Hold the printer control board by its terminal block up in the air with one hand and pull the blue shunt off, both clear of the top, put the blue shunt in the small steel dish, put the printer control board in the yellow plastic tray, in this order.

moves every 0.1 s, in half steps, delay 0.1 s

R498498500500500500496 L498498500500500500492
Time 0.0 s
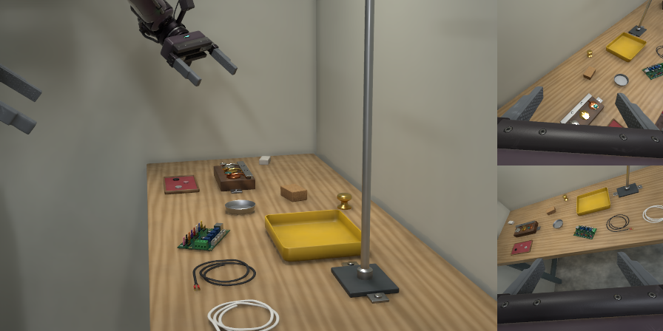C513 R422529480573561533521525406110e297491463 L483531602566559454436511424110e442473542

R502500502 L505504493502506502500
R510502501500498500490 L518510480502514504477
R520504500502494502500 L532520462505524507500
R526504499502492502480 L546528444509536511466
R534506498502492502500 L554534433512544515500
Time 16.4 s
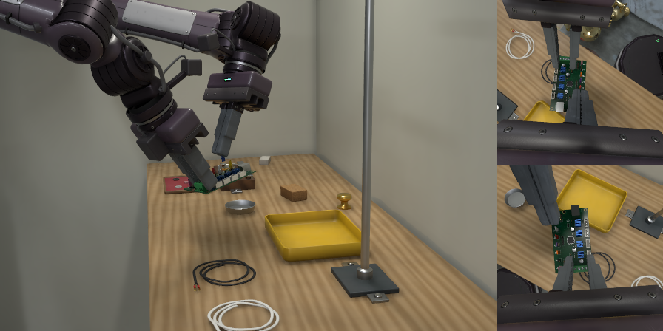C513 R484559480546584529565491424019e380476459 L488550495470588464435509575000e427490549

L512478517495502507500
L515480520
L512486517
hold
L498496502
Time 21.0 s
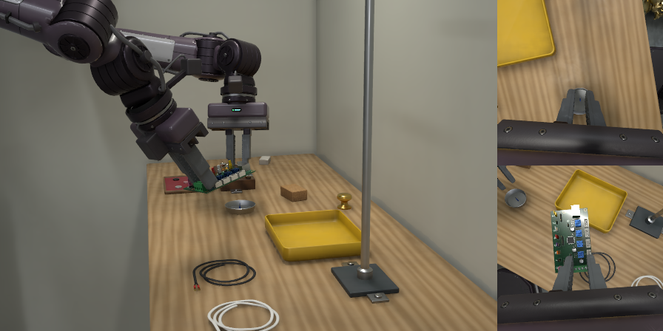C513 R484559480546584529565491424019e380476459 L495566532496596471402502521015e413503568

L508442418498540498504
L506444417496542497500
L504444417496542497500
L504444419498540496500e558462465
L505446421498540496500
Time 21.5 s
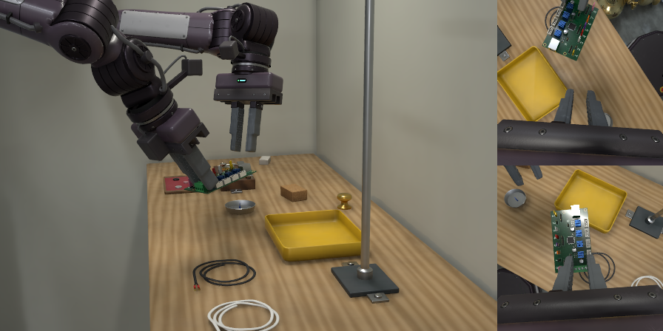C513 R484559480546584529565491425019e380476459 L498552511488595472416505554019e421498559

L504456429496536498500
L501468437496530498500
L494492452498520498500
L488516467498510498500
L488522481
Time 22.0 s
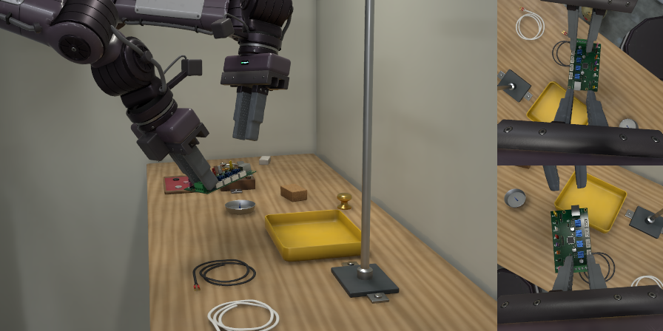C513 R484559479546584529565491425019e380476459 L498546494482595474434508575019e433489552

L489518493500500500500
hold
L496502500
hold
hold
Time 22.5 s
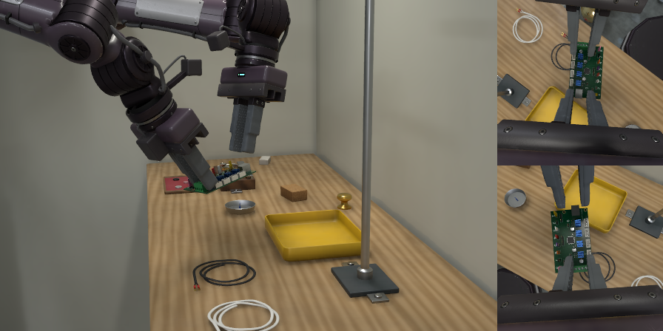C513 R484559479546584529565491424019e380476459 L497549492482595474434508575019e434489553

L498506498
L500518498
L500520500
L500518502
L500516502
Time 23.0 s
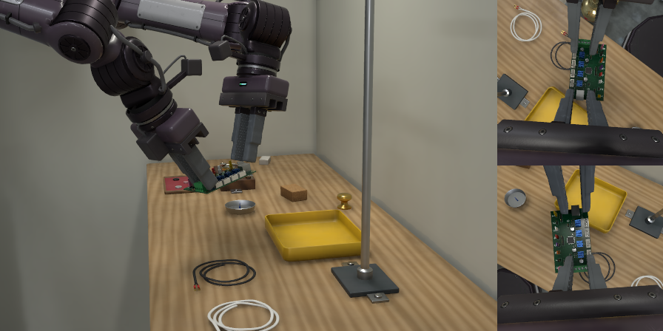C513 R484559479546584529565491425019e380476459 L498554492482595474434508575019e436488554

L498512502
L498504502
hold
hold
L496496500500500500481
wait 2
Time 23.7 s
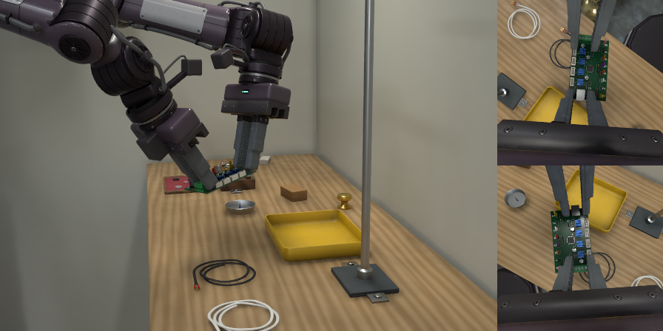C513 R484559480546584529565491425019e380476459 L498556492482595474434508575019e437488555

hold
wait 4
R496498500500500500510
R494496501500500500507
R490486497
R485474494
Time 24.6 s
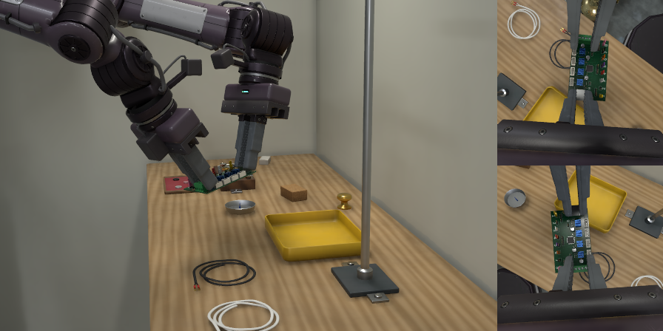C513 R484558479546584529565491424027e379476458 L498556492481595474434508575011e437488555

R479462490
R476456489500500498505
R485458490 L498500504498490500500
R493466493500500500529 L505504507498480500500
R500472498500498500500 L512508513496468502500
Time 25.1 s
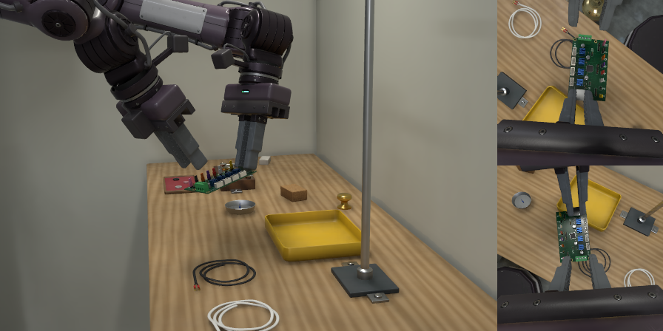C513 R480548476547584529565490424026e373476451 L499556492483595472430508571011e436489556

R500480500 L518510516494458503500
R500488500 L520514518494452503500
L522514517494448503500
L522514519494448503500
L522516519494448503500e492512513
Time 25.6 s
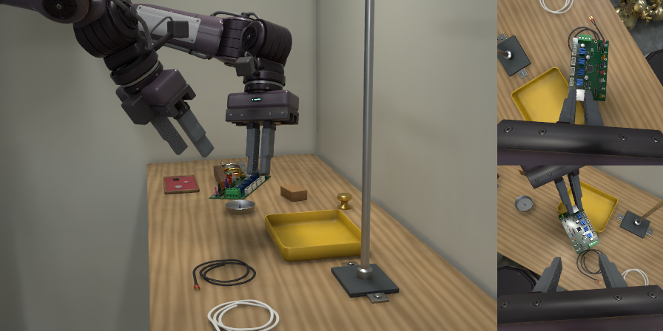C513 R480545476546584529565490425055e374475450 L504560496493593463408508539011e431493558

L524514519494446503500
L525514521494446503500
L523516521494448503500
L525516523494448503500
L523514521495448505500
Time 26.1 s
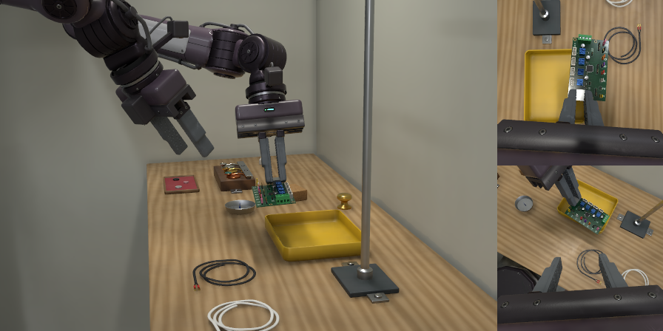C513 R480545476546584529565490425055e374475450 L513565502511590459402505483011e424498560

L523514521496448502500
L520514520496452502500
L518516518496458502500
L514524514496468502500
L507532511498480500500
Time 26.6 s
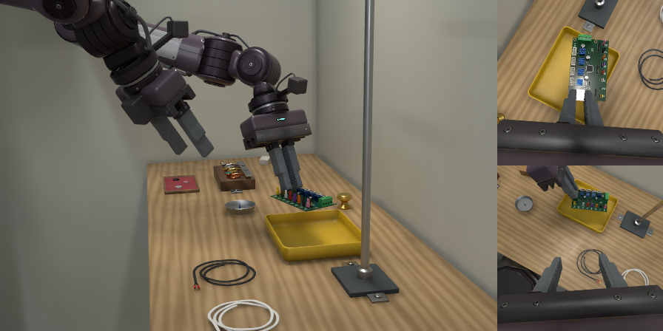C513 R480545476546584529565490425055e374475450 L519570507525590463417500444011e422498559

L503528506500490500500
L498520502e521494506
L498510500
hold
L496496500
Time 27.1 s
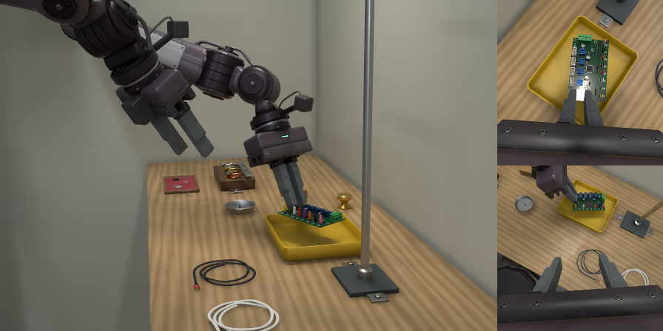C513 R480545476546584529565490425055e374475450 L520577509528590465423499436011e425497560

hold
L496500500
L498512500
L498524500
L498530502
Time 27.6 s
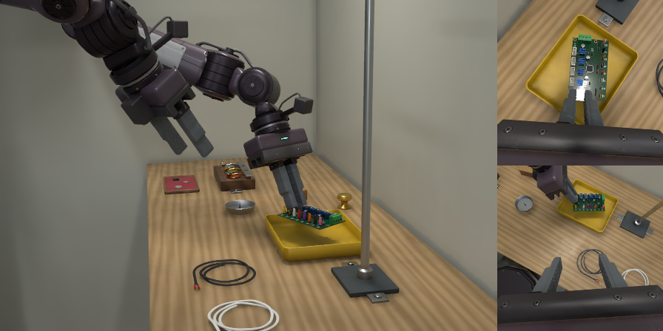C513 R480545476546584529565490425055e374475450 L520579509528590465423499436011e427496560

L498528502498502498500
L496522502
L496516502500502500515
hold
L496498502
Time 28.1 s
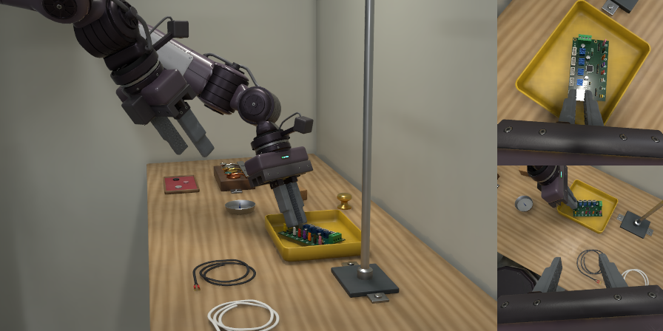C513 R480545476546584529565490425055e374475450 L521587509527589464422499438011e432494560

hold
hold
hold
L496480500
L496462500
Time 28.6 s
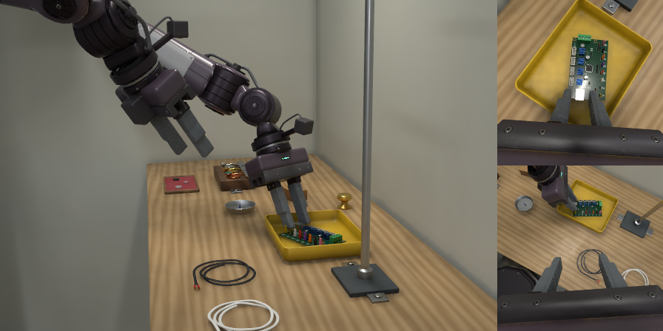C513 R480545476546584529565490425055e374475450 L520585509527589464422499438026e430495560

L496448500
L494436503500500500513
L491430509
L487434512500500500528e472512505
L487442512e481508506
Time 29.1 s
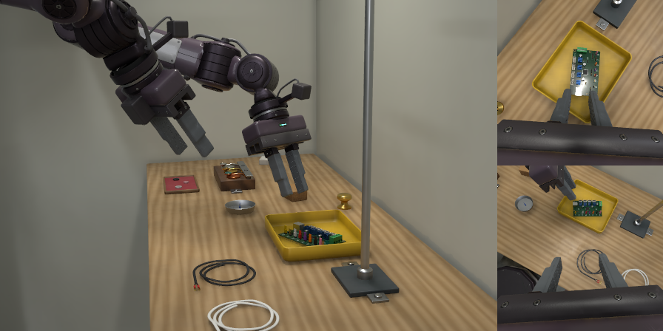C513 R480545476546584529565490425055e374475450 L519570510528589464422499437026e422498559

L489452511500500500535e488504503
L493464509
L495476505
L496488502
L496496500
